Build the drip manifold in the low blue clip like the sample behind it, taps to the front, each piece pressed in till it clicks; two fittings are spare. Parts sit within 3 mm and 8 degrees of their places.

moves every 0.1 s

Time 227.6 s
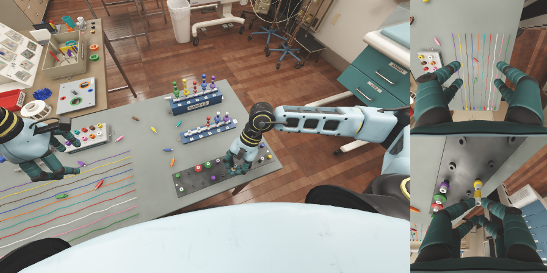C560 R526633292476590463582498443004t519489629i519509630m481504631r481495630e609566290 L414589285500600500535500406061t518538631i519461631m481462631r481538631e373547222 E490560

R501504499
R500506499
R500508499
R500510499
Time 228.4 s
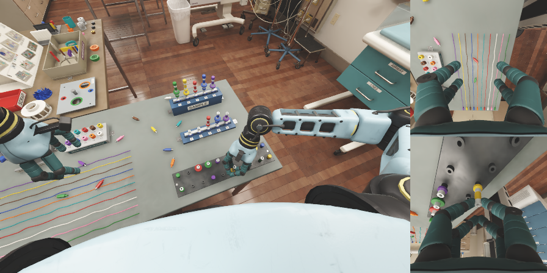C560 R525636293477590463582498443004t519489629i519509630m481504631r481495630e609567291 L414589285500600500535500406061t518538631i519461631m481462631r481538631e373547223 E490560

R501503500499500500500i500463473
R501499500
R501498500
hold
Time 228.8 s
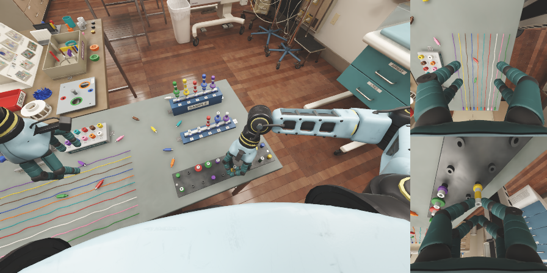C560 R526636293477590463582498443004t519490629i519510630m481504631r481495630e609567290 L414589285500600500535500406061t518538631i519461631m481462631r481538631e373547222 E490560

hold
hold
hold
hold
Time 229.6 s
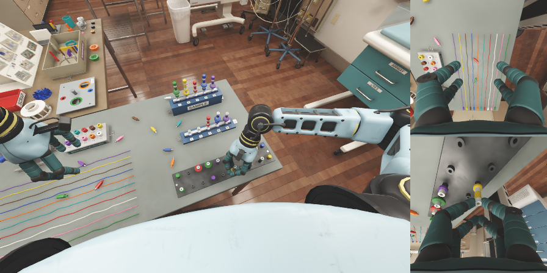C560 R526635293477590463582498443004t519490629i519510630m481504631r481495630e609567290 L414589285500600500535500406061t518538631i519461631m481462631r481538631e373547222 E490560

R501476500
R507471505
R516470514
R529475526
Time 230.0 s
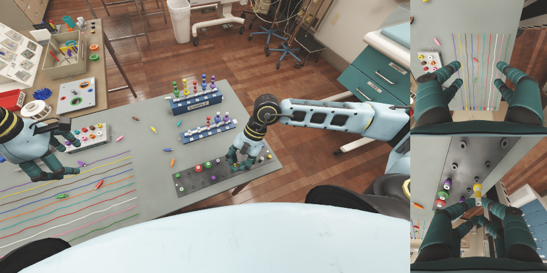C560 R528626295477590463582498443004t519490629i519510630m481504631r481495630e611564289 L414589285500600500535500406061t518538631i519461631m481462631r481538631e373547222 E490560

R540481537
R546489544
R547495544
R542501539
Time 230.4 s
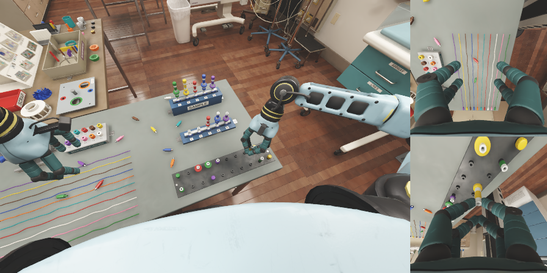C560 R542622309476590462582498443004t519490629i519510630m481504631r481495630e615559284 L414589285500600500535500406061t518538631i519461631m481462631r481538631e372547222 E490560

R535506532
R524510522
R514512512
R506510505
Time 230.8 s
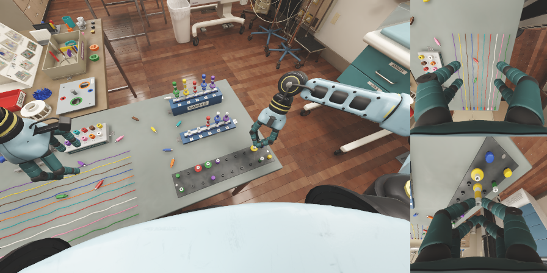C560 R550625316476590462582498443004t519490629i519510630m481504631r481495630e615559283 L414589285500600500535500406061t518538631i519461631m481462631r481538631e372547222 E490560

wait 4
Ri501462471
hold
hold
R500501499
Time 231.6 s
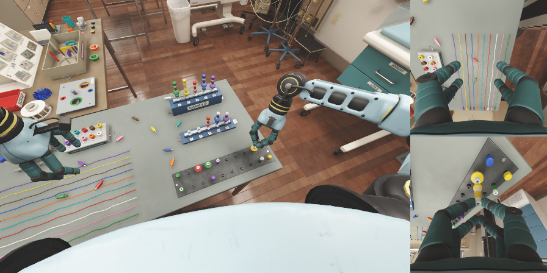C560 R550626316477590463582498443004t519490629i519510630m481504631r481495630e615560283 L414589285500600500535500406061t518538631i519461631m481462631r481538631e372547222 E490560

R500502499501500499500
R500504499
R500505499
R500506499
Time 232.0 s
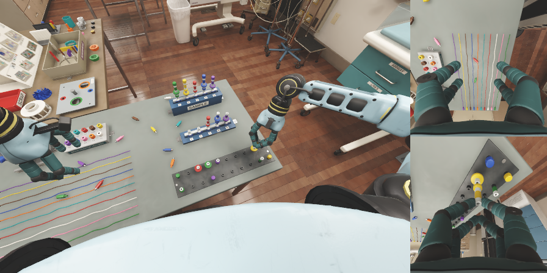C560 R550628316478590463582497443004t519490629i519510630m481504631r481495630e615560284 L414589285500600500535500406061t518538631i519461631m481462631r481538631e372547222 E490560

R500507499
R500508499
R500510499
R500511499
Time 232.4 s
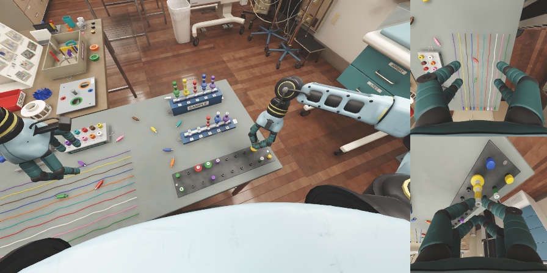C560 R550630317478590463582497443004t519490629i519510630m481504631r481495630e615561284 L414589285500600500535500406061t518538631i519461631m481462631r481538631e373547222 E490560

R500513498e498501503
hold
hold
R501503499t500523487i500463473
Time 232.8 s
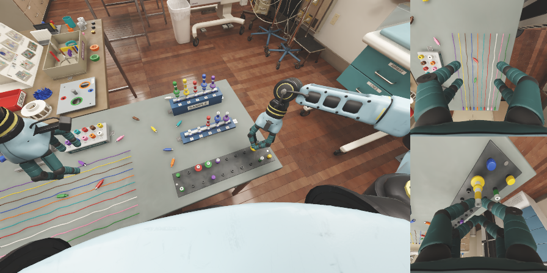C560 R550631317478591464582497443004t519490629i519509630m481504631r481495630e615560285 L414589285500600500535500406061t518538631i519461631m481462631r481538631e373547223 E490560

R502498500
hold
R501498500
hold
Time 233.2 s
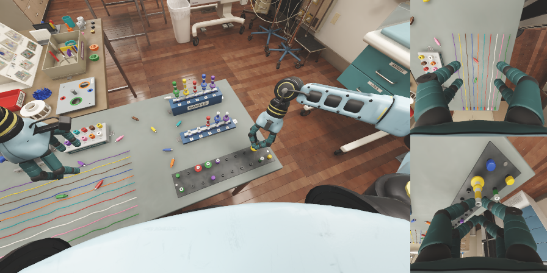C560 R550630316478590463582497443004t519490629i519510630m481504631r481495630e614560284 L414589285500600500535500406061t518538631i519461631m481462631r481538631e372547222 E490560

hold
hold
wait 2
R500497499
R500494499
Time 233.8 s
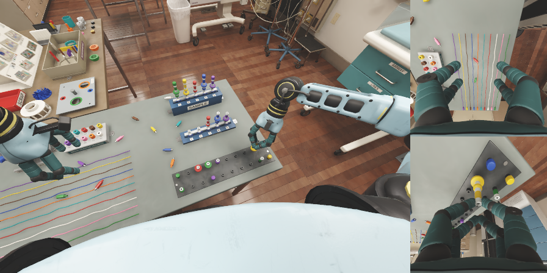C560 R550630316478590463582497443004t519490629i519510630m481504631r481495630e615560284 L414589285500600500535500406061t518538631i519461631m481462631r481538631e372547222 E490560

R500485499
R499478499
R493473500500498500500
R484473501500497500500
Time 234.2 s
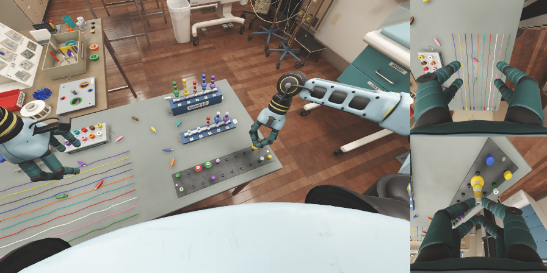C560 R549624316478590463583497444004t519490629i519510630m481504631r481495630e615558284 L414589285500600500535500406061t518538631i519461631m481462631r481538631e372547222 E490560

R468476505500495500500
R453480508500494500500
R441484512500493500500
R436488513500494500500
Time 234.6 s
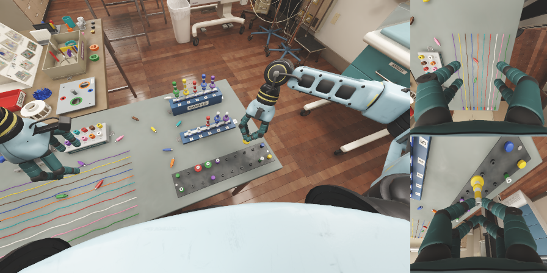C560 R537617319480590462586497449004t519490629i519510630m481504631r481495630e608560293 L414589285500600500535500406061t518538631i519461631m481462631r481538631e372547222 E490560

R434492514500494500500e447507544
R434495516500494500500e444504540
R435497518500494500500
R436499521501494501500
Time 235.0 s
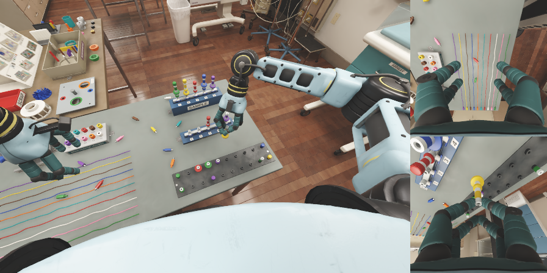C560 R516615324484590460589496455004t519490629i519510630m481504631r481495630e590562307 L414589285500600500535500406061t518538631i519461631m481462631r481538631e373547222 E490560

R439502523501495501500
R445504525501495501500
R456506526501496501500
R467507525501496501500
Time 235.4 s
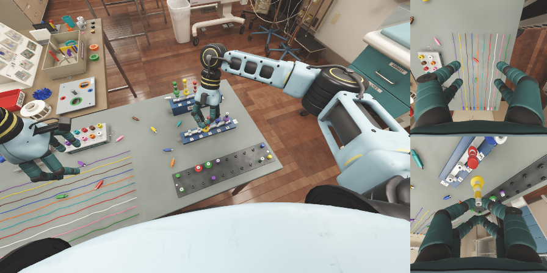C560 R497616332486590459592496461004t519490629i519510630m481504631r481495630e570563314 L414589285500600500535500406061t518538631i519461631m481462631r481538631e373547221 E490560

R480508520
R489509514
hold
R500504503501500500500
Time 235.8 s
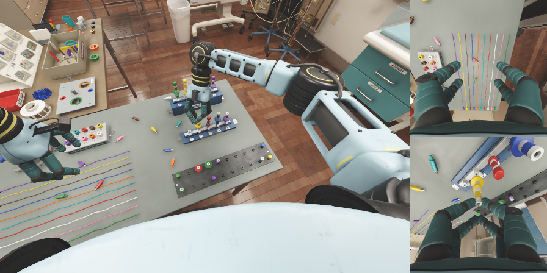C560 R492619338486590459593497463004t519490629i519510630m481504631r481495630e561563315 L414589285500600500535500406061t518538631i519461631m481462631r481538631e373547221 E490560

hold
hold
hold
hold
Ri500462471
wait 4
R502499499
hold
hold
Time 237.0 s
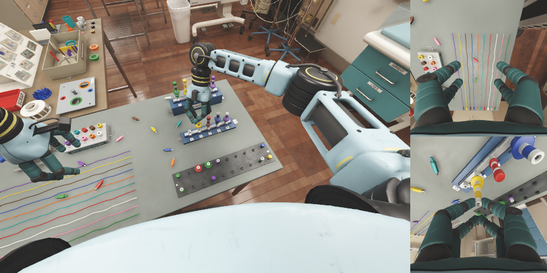C560 R492619338487590459593497463004t519490629i519510630m481504631r481495630e561563315 L414589285500600500535500406061t518538631i519461631m481462631r481538631e373547221 E490560

hold
R502502499
R502503499501500500500
R502505499
R502505499
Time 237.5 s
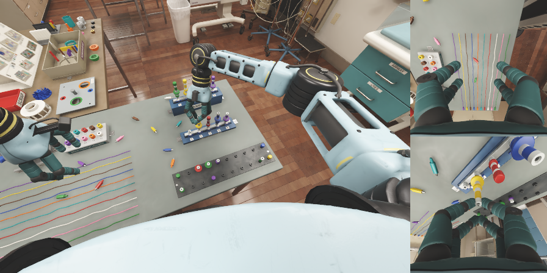C560 R492620338487590460593497463004t519490629i519510630m481504631r481495630e561564315 L414589285500600500535500406061t518538631i519461631m481462631r481538631e373547221 E490560

R502506499
R501507499
R501508499
R501508499
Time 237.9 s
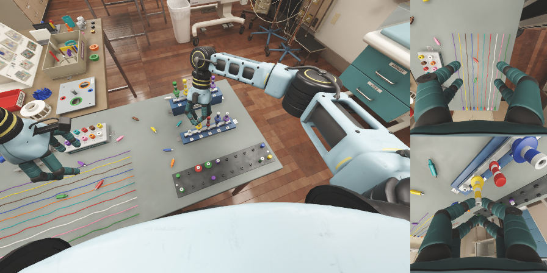C560 R492622338487591460593497463004t519490629i519510630m481504631r481495630e561565315 L414589285500600500535500406061t518538631i519461631m481462631r481538631e373547221 E490560

R501509498
R501509498
R501511498
R501513499
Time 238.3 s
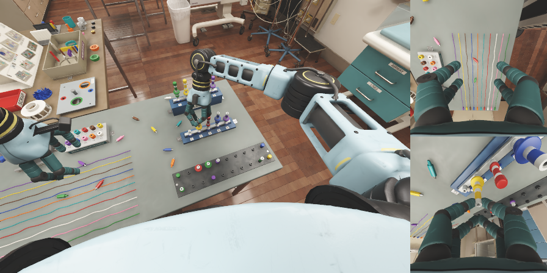C560 R492624339487591460593497463004t519490628i519510630m481504631r481495630e560565315 L414589285500600500535500406061t518538631i519461631m481462631r481538631e373547222 E490560

Ri500463472
R502512499
hold
hold
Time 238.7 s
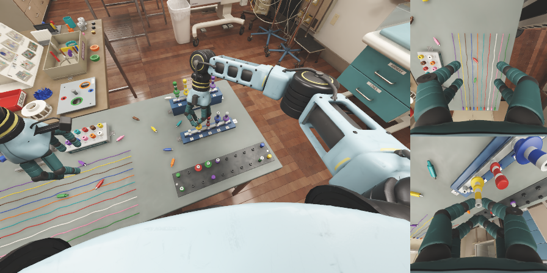C560 R492624339487591461593498463004t518490628i519510630m481504631r481495630e560566316 L414589285500600500535500406061t518538631i519461631m481462631r481538631e373547223 E490560

R502507500
R502503500
R502500500
R502498500
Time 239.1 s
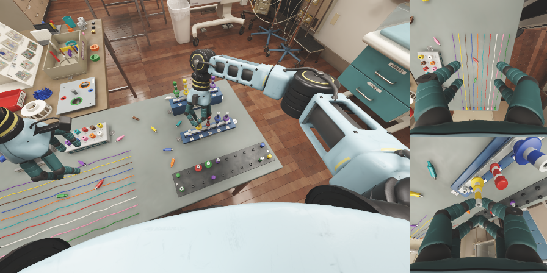C560 R492624339487591461593497463004t518490628i519510630m481504631r481495630e560565315 L414589285500600500535500406061t518538631i519461631m481462631r481538631e373547222 E490560

R502498499
hold
hold
hold
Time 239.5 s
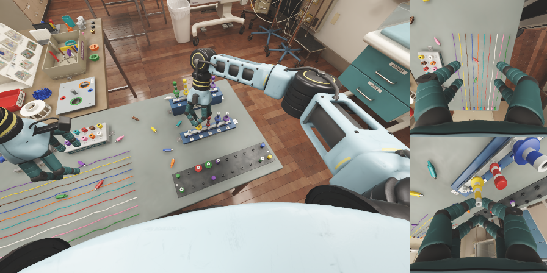C560 R492623338487591460593497463004t519490628i519510630m481504631r481495630e561565314 L414589285500600500535500406061t518538631i519461631m481462631r481538631e373547221 E490560

hold
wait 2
R501499499t500512495i500479489m500478487r500520488
R501498499t500501500i500500499m500501500r500501500
R501496499t500498500i500502500m500502500r500498500
